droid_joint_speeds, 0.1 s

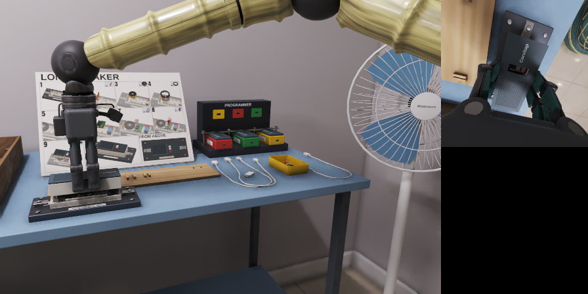R joints 117 -6 54 68 -48 -69 -19, 816 225 63, 0 0 -100, -97 26 0, 57. Torso joints 482. Camera 115 419 302, 76 -60 -24, -62 -79 2

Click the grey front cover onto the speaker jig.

[-0.04, -0.02, -0.03, 0.00, -0.01, 0.04, 0.00, 0.57, 0.000]
